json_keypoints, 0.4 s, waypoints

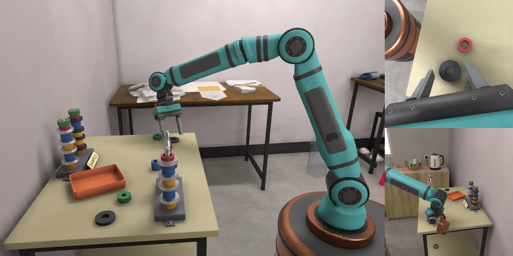R 758 -140 34, -22 38 -90, 87 50 0, 66. Camera 669 1002 489, 1 -94 -35, -100 0 -1
{"arm": {"points": [784.3, -185.8, 142.0, 720.8, -161.1, 34.3, 795.4, -118.5, 34.3]}}

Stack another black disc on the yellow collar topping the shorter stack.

{"arm": {"points": [783.8, -185.9, 125.0, 720.5, -161.2, 17.1, 795.1, -118.8, 17.2]}}
